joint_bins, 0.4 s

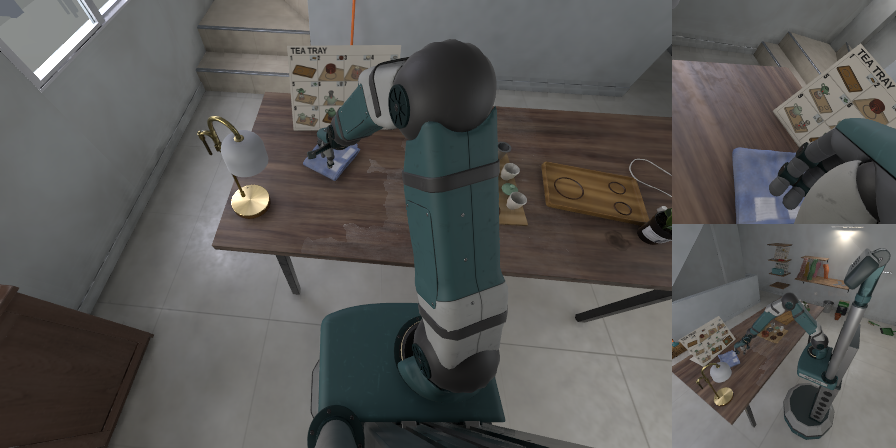R joints -19 32 109 2 0, 605 200 203, 0 0 -100, 95 32 0, 30, tips 15 24 125, 21 69 125, 4 69 125. Torso joints 663. Base. Head 0 60. Camera 7 173 848, 50 0 -87, 0 -100 0

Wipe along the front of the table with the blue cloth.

130 137 118 129 128 230 128 103 128 128 154 128 128 151 128 128 128 128 128 128 128
